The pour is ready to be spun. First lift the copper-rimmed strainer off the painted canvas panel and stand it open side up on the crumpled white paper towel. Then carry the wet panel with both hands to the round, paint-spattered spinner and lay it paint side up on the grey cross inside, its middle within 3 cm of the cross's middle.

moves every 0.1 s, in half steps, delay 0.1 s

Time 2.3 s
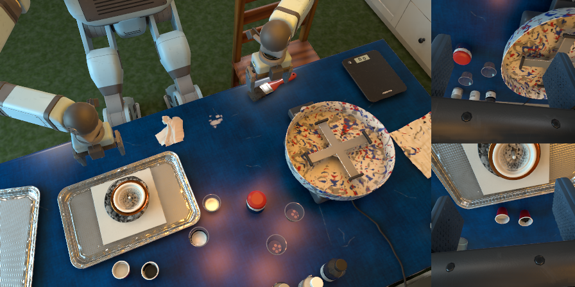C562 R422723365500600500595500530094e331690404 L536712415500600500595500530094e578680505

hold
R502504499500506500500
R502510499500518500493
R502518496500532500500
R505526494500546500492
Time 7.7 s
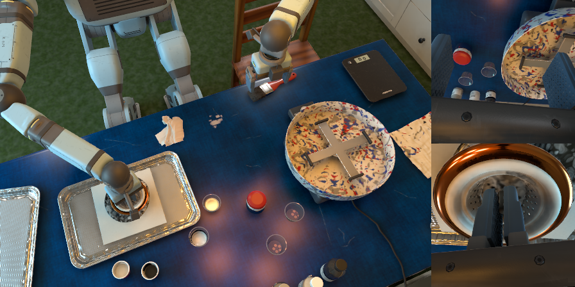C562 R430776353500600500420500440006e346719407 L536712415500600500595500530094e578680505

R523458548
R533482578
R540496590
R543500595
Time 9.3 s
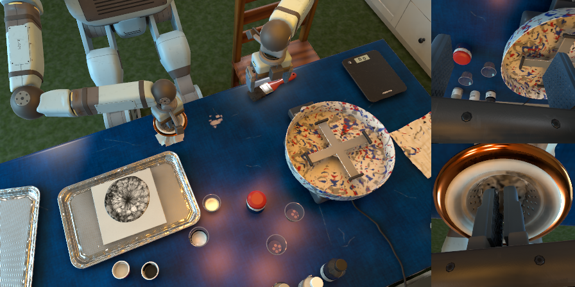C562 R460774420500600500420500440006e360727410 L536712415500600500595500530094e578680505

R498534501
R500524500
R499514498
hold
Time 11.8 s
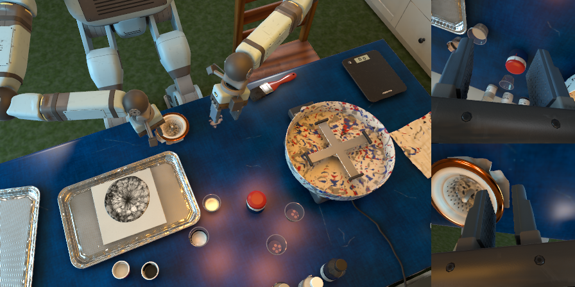C562 R446769404522598497415517450020e336727410 L503733398478594473589531535056e571694492

R434498422497516470500 L421552457480494517500
R433498423497516470500 L422552459480494517492e468542467
R433498423496516468500 L420550460480494517500e465540466
R433498423494516469500 L420550460480494517493
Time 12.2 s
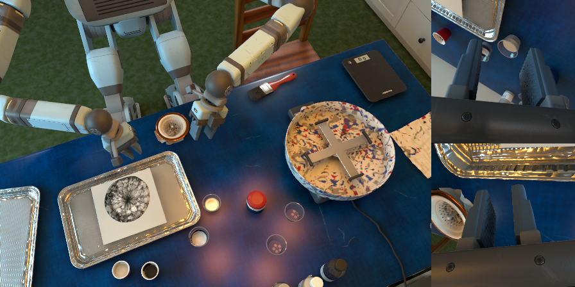C562 R429768385546588489417539461020e309730419 L483746388467584457581549533041e562706483

R433498423496516471500 L422550459482492516500
R433496423497518470500 L423550457482492516492
R431496421496518468500 L422550459480494517500
R431496421496516468500 L423548460480494517494e446558475
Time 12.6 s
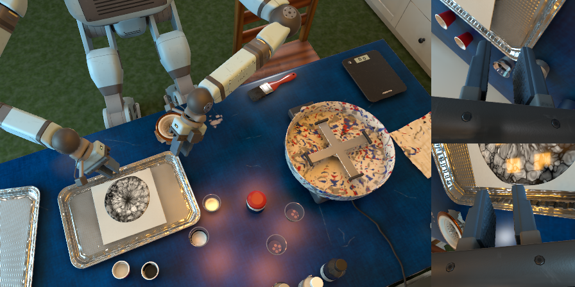C562 R416768370562576481422555469020e298731425 L467756380460574446574561530026e554715477

R434498425497516470500 L430550463482494516500e446554478
R437504429497514472500 L440552467484494512500
R455524449497510480500 L462556479489496508500
R472542469499508488500 L480556490
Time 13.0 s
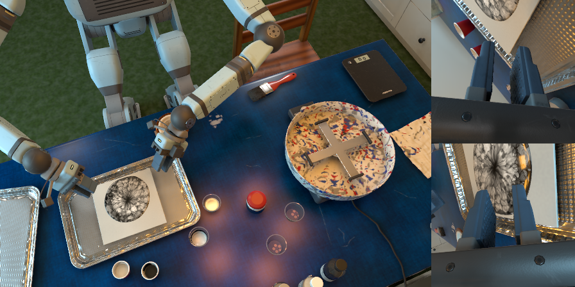C562 R401767353575560472434571476020e291734431 L452766372455562436565572524020e542728472

R489544488499504496500 L494546495
R498532497 L499530498498500501500
R501518502 L501516502
L501506502
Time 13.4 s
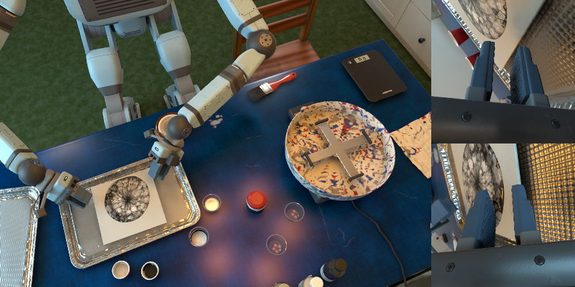C562 R397776349577556469437574477020e291738434 L449776370454559434563574523020e538735473

hold
R500500500
R500502500 L500502500
R503510500 L499510498
R504522502 L498520497
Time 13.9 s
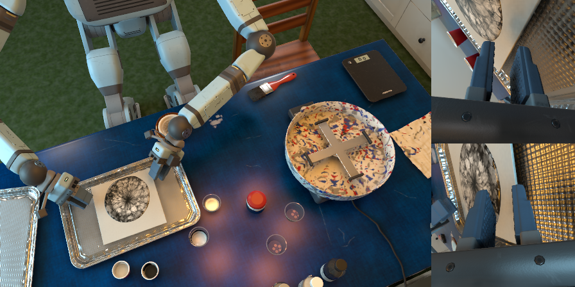C562 R398777349577556469437574477020e291739434 L449777370454559434563574523020e538736473

R504526502 L496526498e490506497
R504524502500502500500 L493524498
R508514504 L490514497
R514506505 L486506495
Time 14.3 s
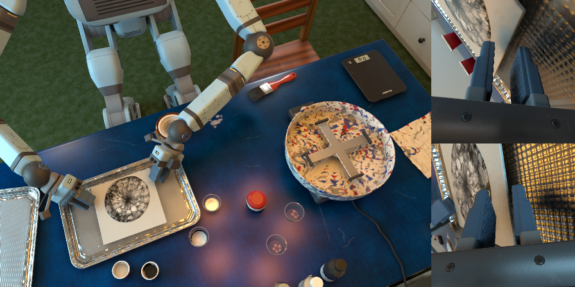C562 R399781350577556468437574478020e293741434 L448782370454559434563574523020e536737473

R516504505 L485504494
R515504504 L485504494
R512504503
hold
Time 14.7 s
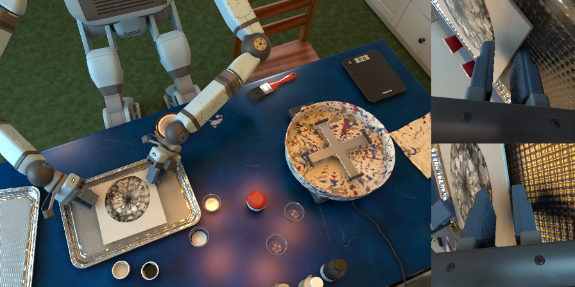C562 R401782350576556468436574478020e294741434 L446782369454559434563574523020e534738472

hold
R501502502500500500497 L500502500500500500497
hold
R500504500 L500504500
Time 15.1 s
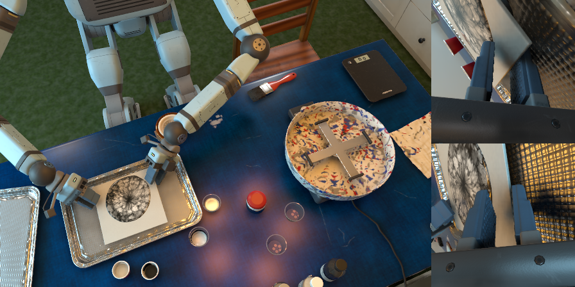C562 R402782351576556468437574478020e294741433 L445782368454559434563574523020e533738472

R502502499499500498497 L500504500500500500497
hold
R502500499500500500497 L500502500500500497497
L500502500500500497497
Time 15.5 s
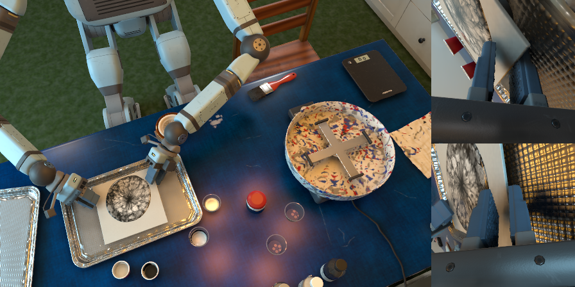C562 R401782351577555467437574477014e294741434 L445782368454558434562575522018e533738472

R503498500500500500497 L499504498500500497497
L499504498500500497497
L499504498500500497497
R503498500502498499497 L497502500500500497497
